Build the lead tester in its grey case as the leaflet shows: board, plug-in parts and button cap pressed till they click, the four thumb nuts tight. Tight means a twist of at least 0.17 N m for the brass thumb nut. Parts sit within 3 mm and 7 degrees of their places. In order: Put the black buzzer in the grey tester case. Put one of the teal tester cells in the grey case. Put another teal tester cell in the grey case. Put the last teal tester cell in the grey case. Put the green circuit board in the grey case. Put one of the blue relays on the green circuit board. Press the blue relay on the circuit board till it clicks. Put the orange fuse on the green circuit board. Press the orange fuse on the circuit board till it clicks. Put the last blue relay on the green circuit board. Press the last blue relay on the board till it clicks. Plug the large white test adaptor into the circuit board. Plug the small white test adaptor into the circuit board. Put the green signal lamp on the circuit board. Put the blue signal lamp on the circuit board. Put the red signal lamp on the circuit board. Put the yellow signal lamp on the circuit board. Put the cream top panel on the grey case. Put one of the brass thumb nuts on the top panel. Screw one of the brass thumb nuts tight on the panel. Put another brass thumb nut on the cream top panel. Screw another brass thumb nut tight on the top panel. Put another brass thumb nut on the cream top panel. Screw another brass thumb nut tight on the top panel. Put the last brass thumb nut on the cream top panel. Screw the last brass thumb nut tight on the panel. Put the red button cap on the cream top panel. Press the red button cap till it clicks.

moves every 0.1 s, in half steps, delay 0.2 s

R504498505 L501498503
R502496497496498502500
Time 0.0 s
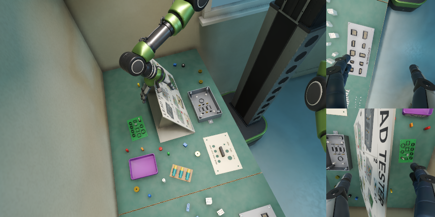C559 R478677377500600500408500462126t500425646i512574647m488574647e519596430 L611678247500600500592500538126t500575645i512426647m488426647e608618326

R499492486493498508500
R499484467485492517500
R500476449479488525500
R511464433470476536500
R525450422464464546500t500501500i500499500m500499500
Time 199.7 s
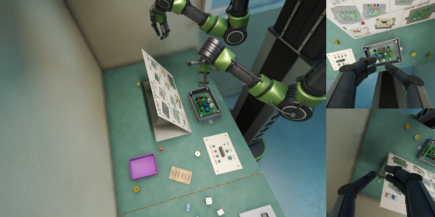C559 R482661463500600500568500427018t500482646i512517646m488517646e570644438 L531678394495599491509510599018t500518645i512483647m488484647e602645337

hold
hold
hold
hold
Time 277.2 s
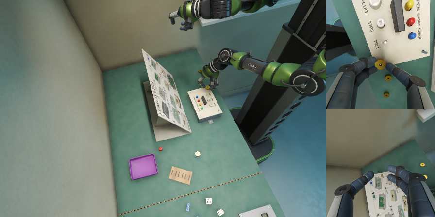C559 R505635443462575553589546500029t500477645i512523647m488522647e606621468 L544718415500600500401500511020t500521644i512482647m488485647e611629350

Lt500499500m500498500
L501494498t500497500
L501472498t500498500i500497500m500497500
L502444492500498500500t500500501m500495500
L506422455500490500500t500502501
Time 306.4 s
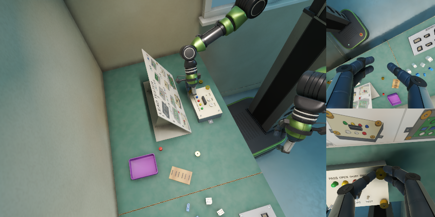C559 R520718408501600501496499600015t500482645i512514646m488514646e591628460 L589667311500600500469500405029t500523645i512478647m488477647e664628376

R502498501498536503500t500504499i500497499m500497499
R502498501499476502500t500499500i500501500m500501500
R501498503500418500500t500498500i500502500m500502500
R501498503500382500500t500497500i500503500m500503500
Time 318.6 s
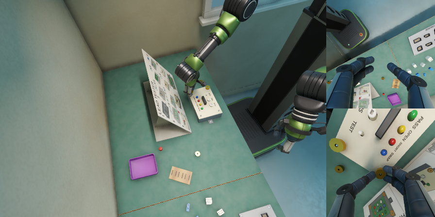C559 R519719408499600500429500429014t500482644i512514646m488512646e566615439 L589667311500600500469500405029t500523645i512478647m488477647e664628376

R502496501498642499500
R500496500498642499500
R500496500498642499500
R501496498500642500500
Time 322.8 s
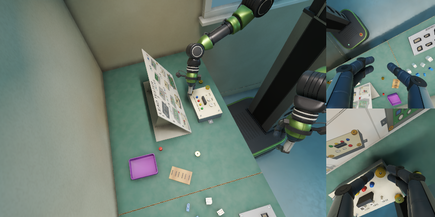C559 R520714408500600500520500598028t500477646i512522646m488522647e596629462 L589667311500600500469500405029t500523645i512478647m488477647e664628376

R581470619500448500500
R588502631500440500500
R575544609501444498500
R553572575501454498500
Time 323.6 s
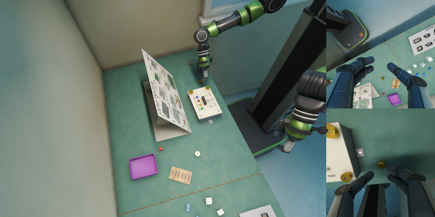C559 R538719435500600500475500597028t500477646i512522646m488522647e611630469 L589667311500600500469500405029t500523645i512478647m488477647e664628376

hold
hold
hold
hold
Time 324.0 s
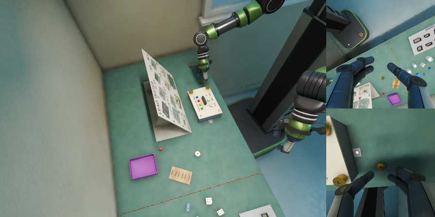C559 R538721435500600500474500597028t500477646i512522646m488522647e610630469 L589667311500600500469500405029t500523645i512478647m488477647e664628376

hold
hold
hold
R500500500
hold
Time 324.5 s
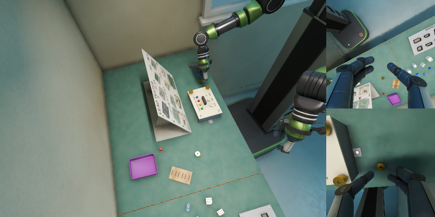C559 R538721435500600500474500597028t500477646i512522646m488522647e610630469 L589667311500600500469500405029t500523645i512478647m488477647e664628376

hold
hold
R500508500
R501518498
R501532498
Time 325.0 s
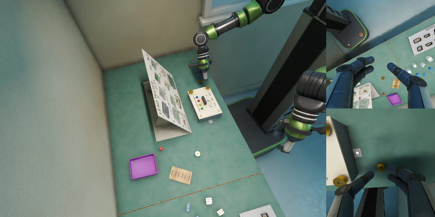C559 R537722435500600500474500597028t500477646i512522646m488522647e609630468 L589667311500600500469500405029t500523645i512478647m488477647e664628376

R501542498
R501540498
R500532500
R502518501
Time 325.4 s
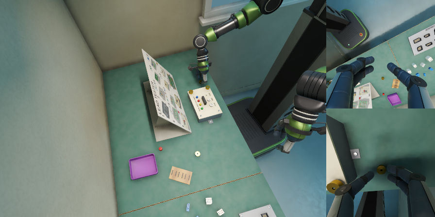C559 R537727434500600500474500597028t500477646i512522646m488522647e606630468 L589667311500600500469500405029t500523645i512478647m488477647e664628376

hold
Rt500504500i500496500m500495500
Rt500505500
Rt500505500i500496500m500495500
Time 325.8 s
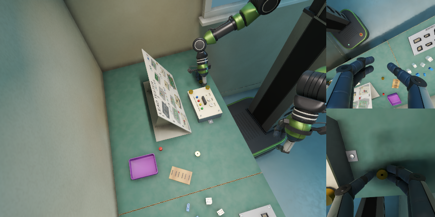C559 R537730434500600500474500597028t500477646i512522646m488522647e604630467 L589667311500600500469500405029t500523645i512478647m488477647e664628376

Rt500505500i500496500m500495500
Rt500505500i500496500m500495500
Rt500501500i500496500m500499500
Rt500502499i500499500m500498499
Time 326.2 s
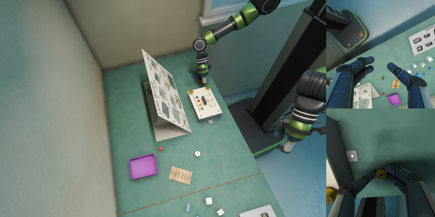C559 R537730434500600500474500597019t500481646i512517646m488518647e605630467 L589667311500600500469500405029t500523645i512478647m488477647e664628376

Rt500505498i500498499m500496498
Rt500506498
hold
Ri500498499
Ri500497499
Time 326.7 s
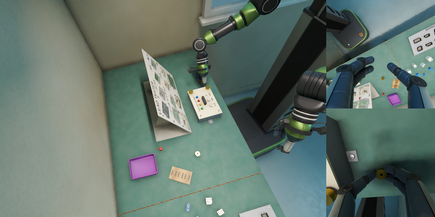C559 R537730434500600500474500597017t500482645i512516646m488517646e604630467 L589667311500600500469500405029t500523645i512478647m488477647e664628376

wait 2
R503480502
R503452499500496500500
R504412489500480500500
R510388471500458500500
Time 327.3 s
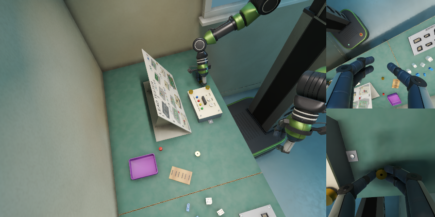C559 R537729434500600500474500597017t500482645i512516646m488517646e606630468 L589667311500600500469500405029t500523645i512478647m488477647e664628376

R522392434500432500500
R531414400500412500500
R538446372501398498500
R541472359501390498500
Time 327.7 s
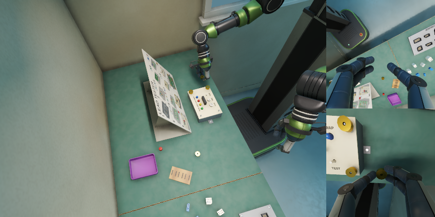C559 R539712428500600500449500586017t500483645i512516646m488517646e608630468 L589667311500600499469499405029t500523645i512478647m488477647e664628376

R544488354501388498500
R545496352498388499500
R545502352498394499500
R545508357498402499500
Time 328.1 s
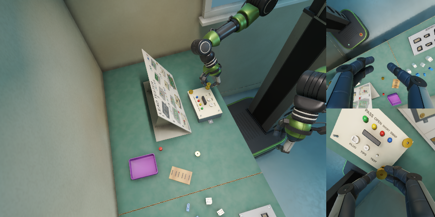C559 R546707404499600501408499539017t500483645i512516646m488517646e595629459 L589667311500600499469499405029t500523645i512478647m488477647e664628376

R540520377499420497500
R532530405499440497500
R519534444498466499500
R509532477
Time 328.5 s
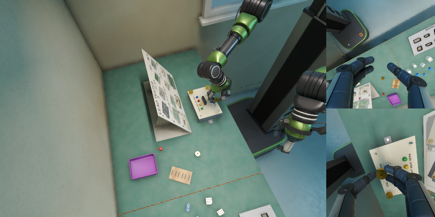C559 R552709381500600500401500484017t500483645i512516646m488517646e585623439 L589667311500600500469499405029t500523645i512478647m488477647e664628376

R504520498
hold
R501500503500500500500
hold
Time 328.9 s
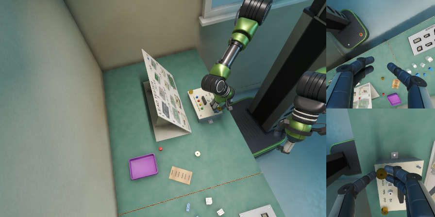C559 R554714375500600500403500474017t500483645i512516646m488517646e583620434 L589668311500600500469500405029t500523645i512478647m488477647e664628376

hold
hold
hold
hold
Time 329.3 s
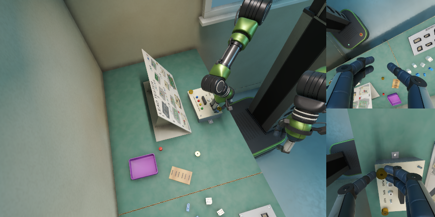C559 R554714375500600500403500474017t500483645i512516646m488517646e582620434 L589667311500600500469500405029t500523645i512478647m488477647e664628376

hold
R502500504
R504502505499500502500
hold
hold
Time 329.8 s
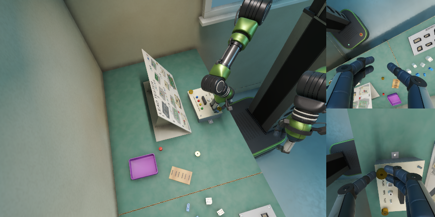C559 R554715376500600500403500474017t500483645i512516646m488517646e583620434 L589667311500600500469500405029t500523645i512478647m488477647e664628376

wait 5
R502500504
R502502504
R502506504
R501510503
